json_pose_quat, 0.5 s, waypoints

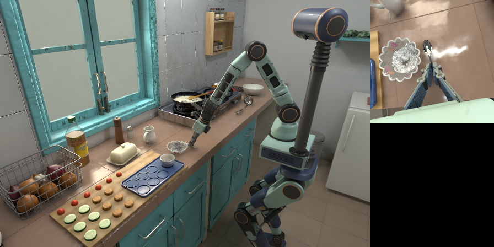R 489 212 31, 42 3 -91, 7 -100 0, 6. Base. Camera -194 1278 750, 51 -75 -42, -83 -57 0
{"arm": {"position": [0.489, 0.212, 0.031], "rotation": [0.009, -0.976, -0.036, -0.214], "gripper": 0.006}, "base": [0.000, 0.000, 0.000]}

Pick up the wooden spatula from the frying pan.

{"arm": {"position": [0.489, 0.212, 0.024], "rotation": [0.009, -0.976, -0.034, -0.216], "gripper": 0.020}}
